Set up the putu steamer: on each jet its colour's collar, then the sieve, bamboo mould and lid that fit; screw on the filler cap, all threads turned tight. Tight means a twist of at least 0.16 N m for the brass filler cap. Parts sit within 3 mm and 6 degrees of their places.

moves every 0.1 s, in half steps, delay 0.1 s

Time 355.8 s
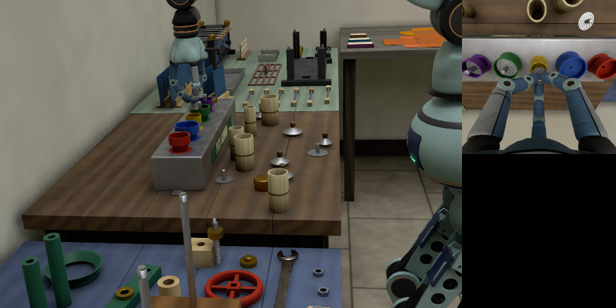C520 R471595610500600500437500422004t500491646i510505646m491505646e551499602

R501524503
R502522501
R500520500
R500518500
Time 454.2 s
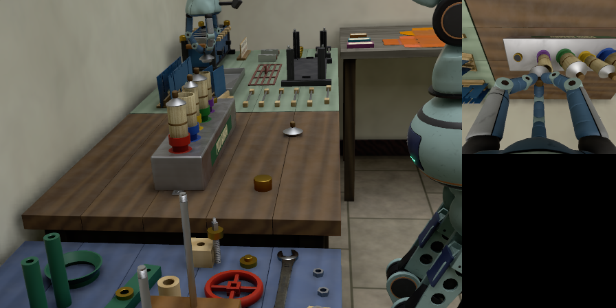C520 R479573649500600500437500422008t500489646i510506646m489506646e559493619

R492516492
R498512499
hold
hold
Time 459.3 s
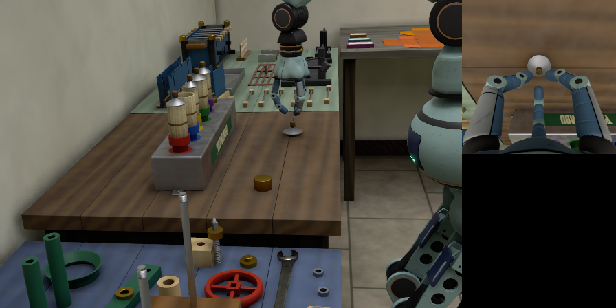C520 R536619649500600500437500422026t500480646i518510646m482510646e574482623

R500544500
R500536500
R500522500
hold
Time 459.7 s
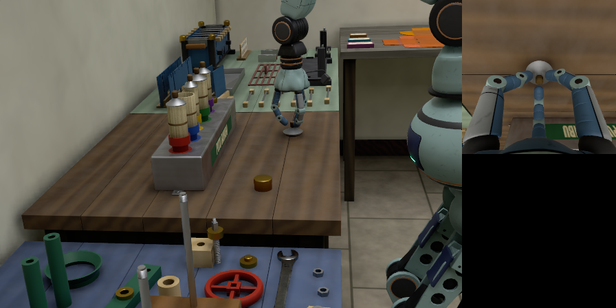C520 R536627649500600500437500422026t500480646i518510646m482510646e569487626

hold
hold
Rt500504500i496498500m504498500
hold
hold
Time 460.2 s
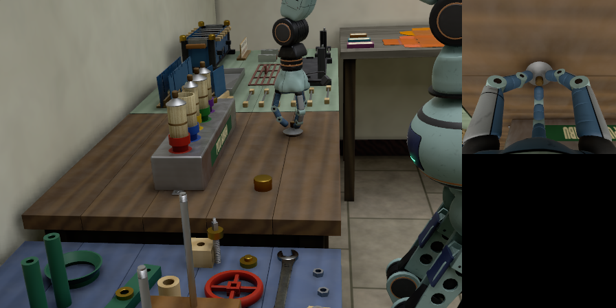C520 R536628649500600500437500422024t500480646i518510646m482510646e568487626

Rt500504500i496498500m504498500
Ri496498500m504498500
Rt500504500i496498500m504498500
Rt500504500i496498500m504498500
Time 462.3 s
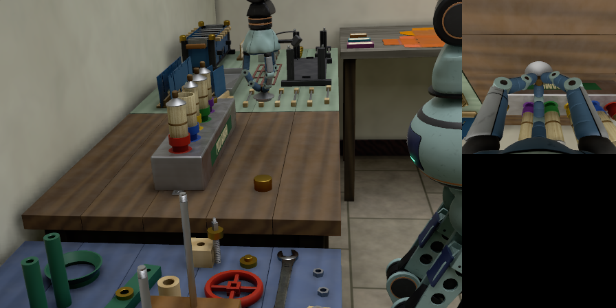C520 R514595630500600500437500422009t500488645i511506646m489506646e576476609

R423448437
R421448437
R421450437
R423452436
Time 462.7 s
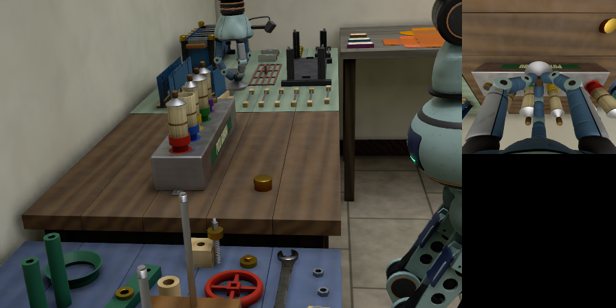C520 R497583616500600500437500422008t500488645i511506646m489506646e572478603

R422454435
R418458433
R421470437
R427490442
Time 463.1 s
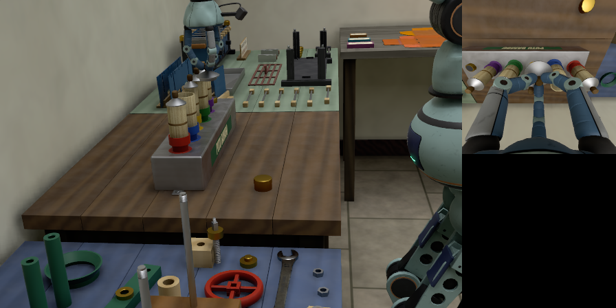C520 R480573602500600500437500422008t500488645i511506646m489506646e563485598

R445506456
R471518476
R491518492
R498512499
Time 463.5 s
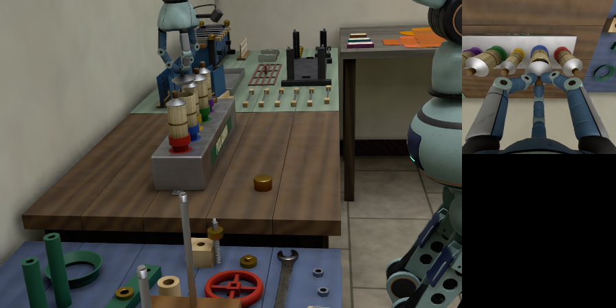C520 R468573592500600500437500422008t500488645i511506646m489506646e554494594

hold
R500502500
hold
hold
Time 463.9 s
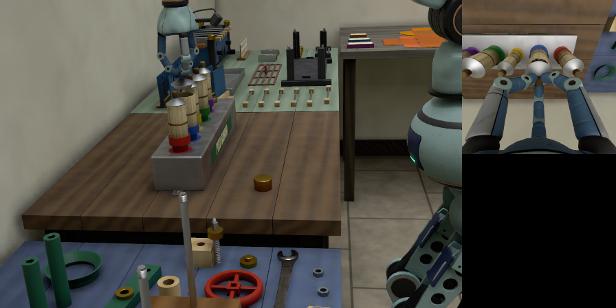C520 R468575592500600500437500422008t500488645i511506646m489506646e553495594

hold
R500510500
R498520499
R498524499
R500522500
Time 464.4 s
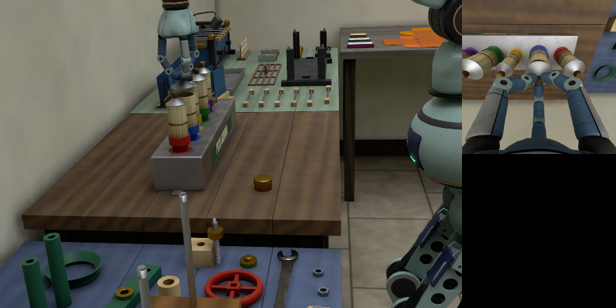C520 R468577592500600500437500422008t500488645i511506646m489506646e553496594

R500518500
R502514501
R500508500
hold
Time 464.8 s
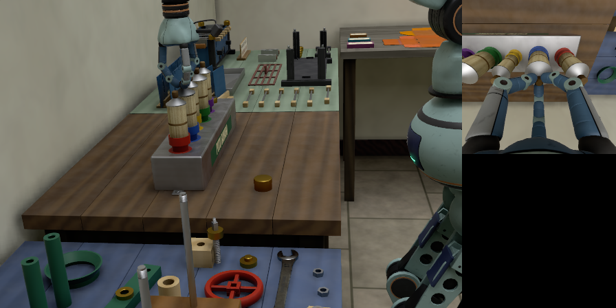C520 R468581592500600500437500422008t500488645i511506646m489506646e552496594

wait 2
R500502500t500506497i491496495m509495495
Rt500501500i499500500m501500500
Rt500498500i502501500m498501500
Rt500496500i503502500m496502500
Rt500489500i510506500m490506500
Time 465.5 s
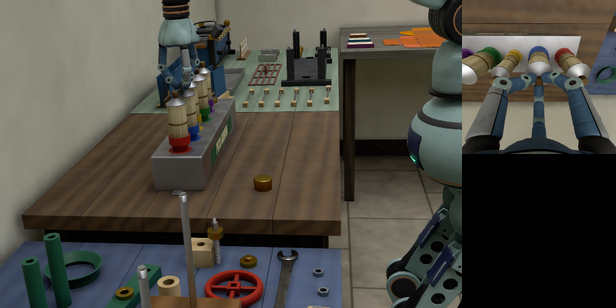C520 R468581592500600500437499422011t500487646i512506646m488507646e552497594

Rt500478500i519511500m481511500
Rt500483501i516509501m485509501
Ri510506500
Ri503502500
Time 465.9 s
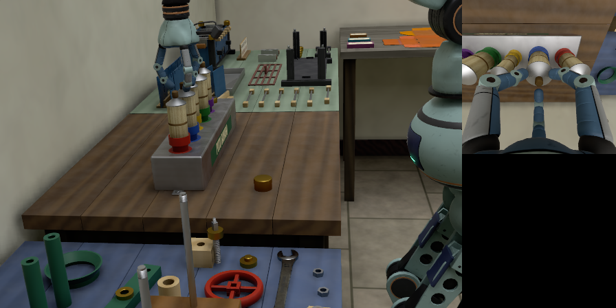C520 R468582592500600500437500422046t500468646i526515646m474515646e552497594

Rm499501500
R500492500
R502480501
R510464493
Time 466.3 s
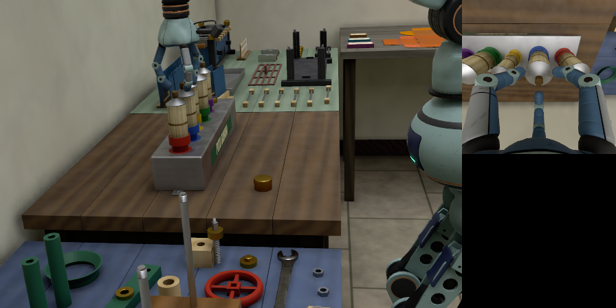C520 R468581592500600500437500422052t500466647i529517646m470517647e552497594

R523450482
R543464467
R563504451
R572542446
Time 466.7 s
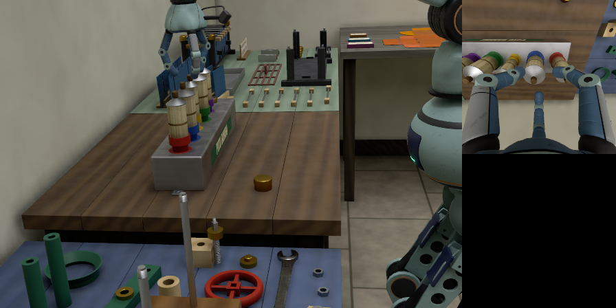C520 R475573587499600500437499422052t500466647i529517646m470517647e558490593

R569562447
R565570452
R561574455
R560578454
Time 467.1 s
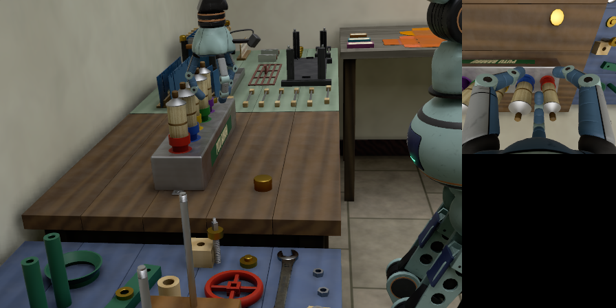C520 R490587576500600500437500422052t500466647i529517646m470517647e565483589

R560578454
R558578458
R556580457
R550578461
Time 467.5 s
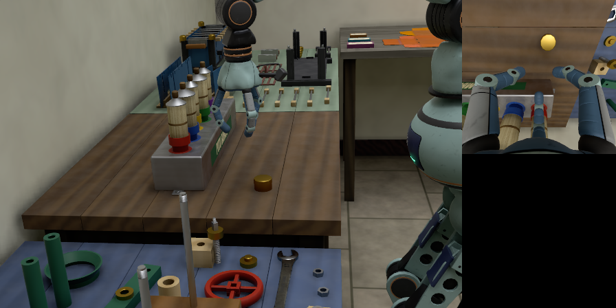C520 R502604566500600500437500422052t500466647i529517646m470517647e565483584

R542572468
R529558478
R516538489
R507522494
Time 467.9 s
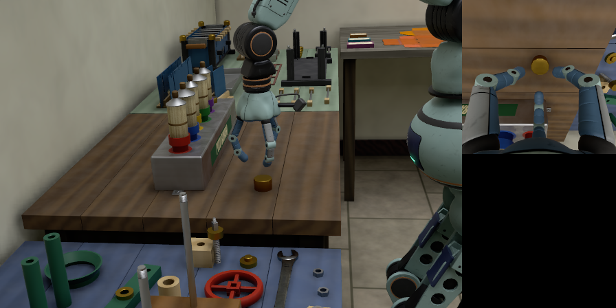C520 R510618560500600500437500422052t500466647i529517646m470517647e562487579

R503510499
hold
R500500500
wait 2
R500512500
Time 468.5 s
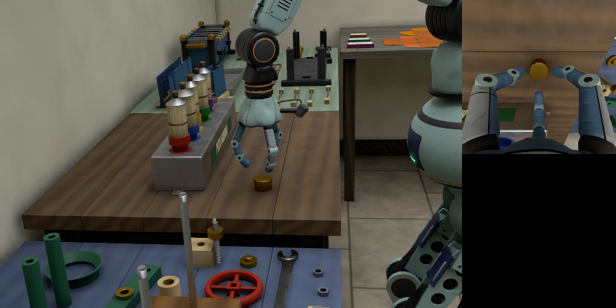C520 R511620560500600500437500422052t500466647i529517646m470517647e561488578

R500526500
R500540500
R500548500
R500538500
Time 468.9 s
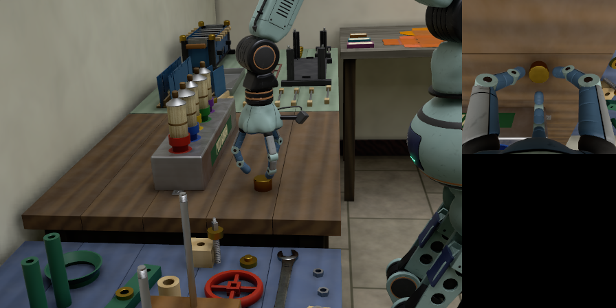C520 R511625560500600500437500422052t500466647i529517646m470517647e558492578

R500524500
R500510500
hold
hold
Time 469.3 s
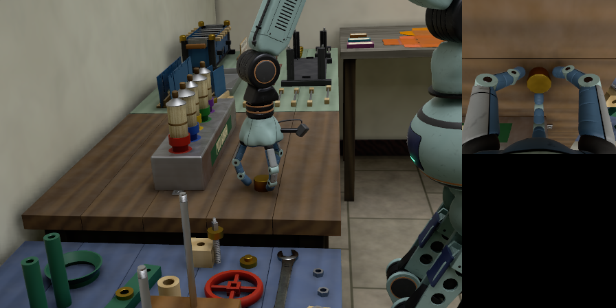C520 R511631560500600500437500422052t500466647i529517646m470517647e555495577

Rt500506500i495497500m505497500
Rt500512500i490494500m511494500
Rt500512500
Rt500503499i496498499m504498499
Rt500506497i492496497m508495496
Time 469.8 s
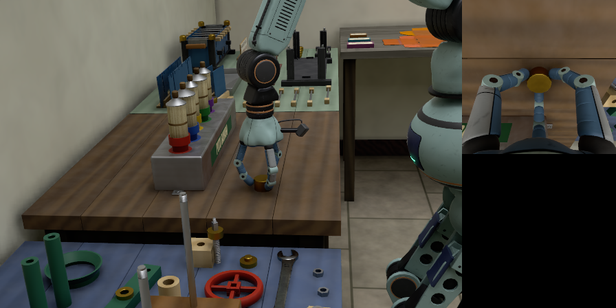C520 R511631560500600500437500422038t500474647i523513647m476514648e555495577

Rt500510494i486492493m514491492
R500498500t500513495i484491493m516490492
R500486500t500512495i484491492
R499470502500498500500
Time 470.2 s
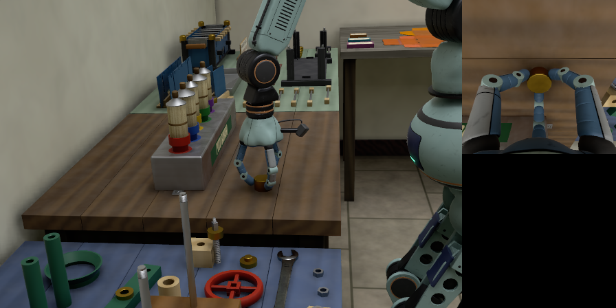C520 R511631560500600500437500422036t500474646i523513646m477513646e555495577

R499442502500490500500t500512495m516491492
R499418506500482500500
R498400510501478498500
R497394516501476498500
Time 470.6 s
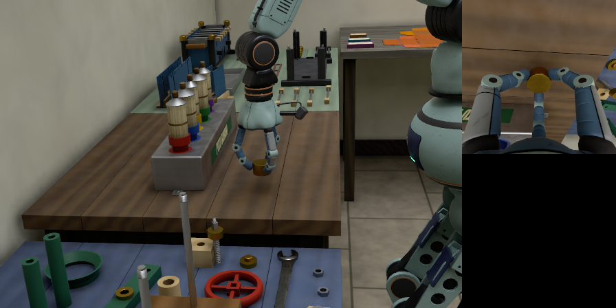C520 R511619560499600500443499418036t500474646i522513646m477513646e561488579

R492392527500474500500
R489398541500474500500
R482416560501474498500
R477434577501474498500
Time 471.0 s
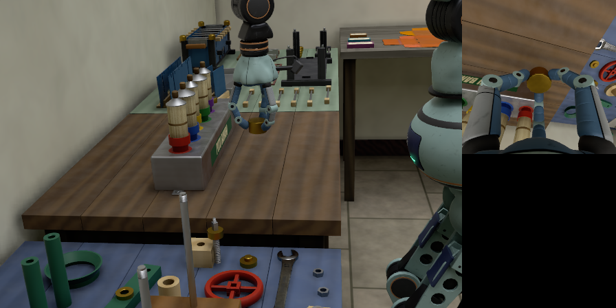C520 R509597566500600500459499409036t500474646i523513646m477513646e573477585

R474452593500474500500
R472468603500474500500
R471478605502474501500
R471478605502474501500
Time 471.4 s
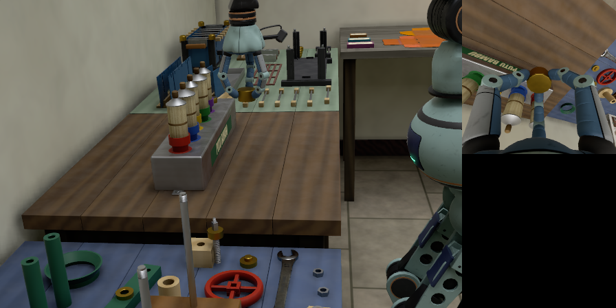C520 R504585586500600499478499403036t500474646i522513646m477513646e576474593

R471476605502474501500
R471478605502474501500
R470476607502474501500
R471476605501474498500
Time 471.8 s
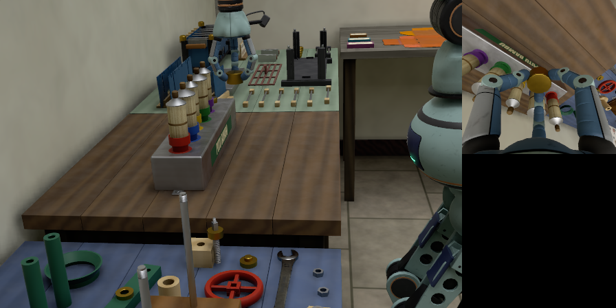C520 R497580608500600499497499400036t500474646i523513646m477513646e574476600

R472478603501474498500
R471478605502474501500
R471476605502474501500
R471476605502474501500
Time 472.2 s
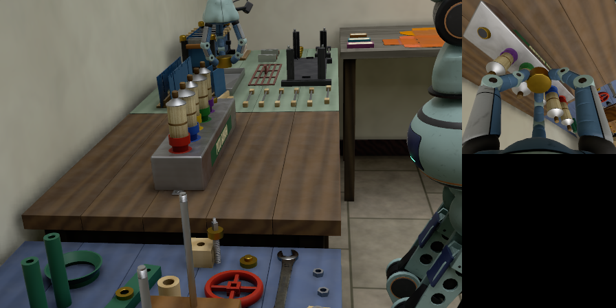C520 R491575631500600499517499401036t500474646i523513646m477513646e569481609

R471480605502474501500
R471488605502474501500
R474518593500476500500
R478552584500476500500
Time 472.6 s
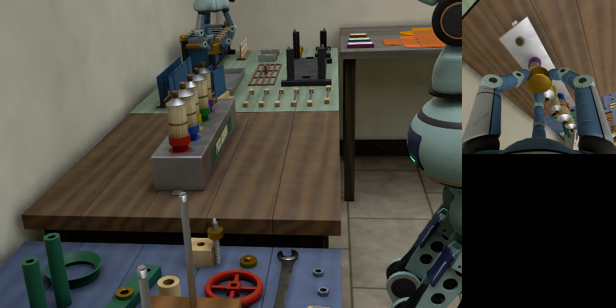C520 R485571654500600500536500407036t500474646i522513646m477513646e562490620

R483582558501474503500
R488598536501474503500
R495598517502478501500
R499588508502480501500
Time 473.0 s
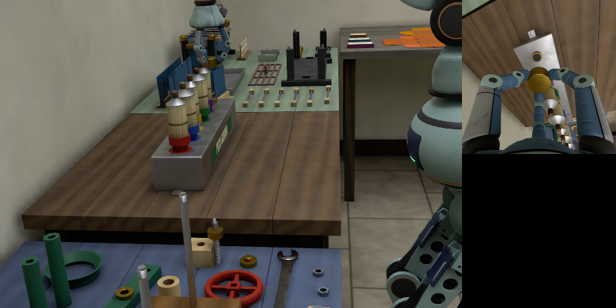C520 R481587668500600499553499415036t500474646i523513646m477513646e556504629

R499560502502488501500
R500538500
R500518500
R500508500i484490492m516491493
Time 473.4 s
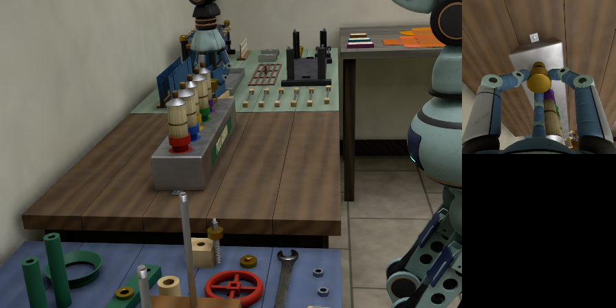C520 R480601669500600500561500420036t500474646i523513646m477513646e553509631

R500502500
hold
hold
R500506500500496500500
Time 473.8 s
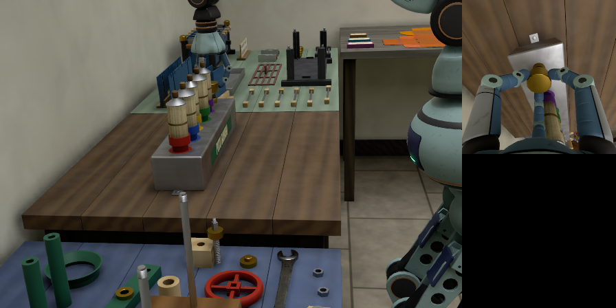C520 R480602669500600500560500420036t500474646i523512646m478513646e553510631

R500512500500492500500
R501516498500482500500
R501516498500472500500
R500516500500472500500
